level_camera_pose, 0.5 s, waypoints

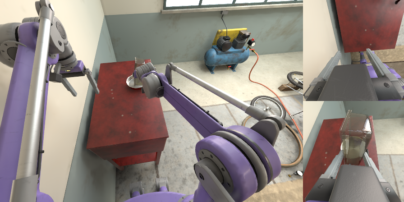R -75 510 579, -21 69 69, 98 18 12, 58. L -274 386 340, 0 100 0, 99 0 15, 80. Camera 676, 0 80 60, 100 0 0
R481627395479569569598518512058 L431597335500600500599500515080

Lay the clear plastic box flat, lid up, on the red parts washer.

R487630379456586528588547494019
